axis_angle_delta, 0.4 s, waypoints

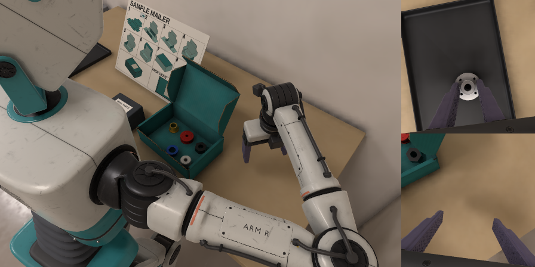R 382 -364 141, 18 0 -98, 63 -76 11, 100. L 507 602 28, 20 -5 -98, -23 -97 0, 35. Base. Camera -92 -424 790, 54 31 -78, 49 -87 0

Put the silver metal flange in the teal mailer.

right position: 0.0 0.0 0.0
left position: -0.1 0.1 1.2; rotation: 0.59 -0.53 0.61 0.1; gripper: 0.0
